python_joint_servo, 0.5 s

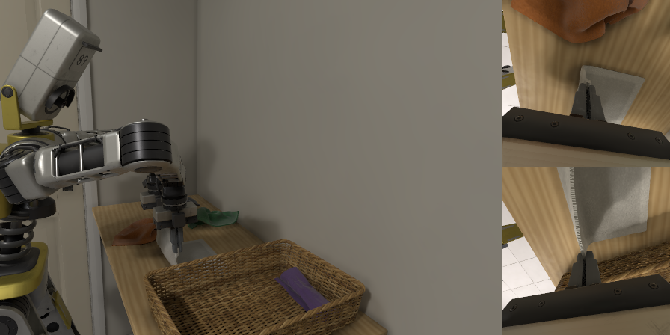R joints 113 41 -124 120 -86 65 -19, 380 -161 112, 5 0 -100, 100 3 5, 3. L joints 91 29 -101 113 83 -79 -2, 378 69 90, 6 0 -100, 100 4 6, 4. Torso joints 449. Base. Camera 181 -1028 532, 43 88 -21, 90 -43 4
right.servo_j([1.978, 0.718, -2.166, 2.091, -1.498, 1.137, -0.327])
right.gripper.move(0.003)
left.servo_j([1.583, 0.504, -1.771, 1.980, 1.442, -1.385, -0.042])
left.gripper.move(0.004)
torso.move(0.449)
base.move(0.000, 0.000, 0.000)

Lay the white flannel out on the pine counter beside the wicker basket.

right.servo_j([1.911, 0.645, -2.112, 1.829, -1.324, 1.217, -0.552])
right.gripper.move(0.000)
left.servo_j([1.567, 0.474, -1.753, 1.816, 1.505, -1.397, -0.184])
left.gripper.move(0.000)
